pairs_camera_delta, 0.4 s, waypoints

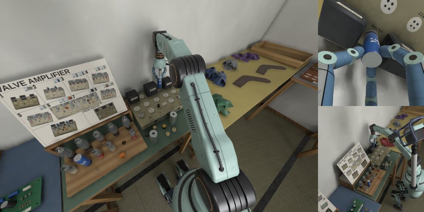R 5 -210 780, 0 65 76, -82 43 -37, 28, tips 0 -20 146, 19 12 146, -19 12 146. Base. Camera 629, 0 -64 -77

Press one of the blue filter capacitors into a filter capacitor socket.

position x=-4 y=+0 z=+0 rotation rx=+0.0 ry=-1.1 rz=+0.3 grip=+1 thumb thumb_x=+0 thumb_y=+33 thumb_z=-22 index index_x=-43 index_y=-25 index_z=-40 middle middle_x=+43 middle_y=-23 middle_z=-39 | base forward=+0 left=+0 turn_left=+0.0
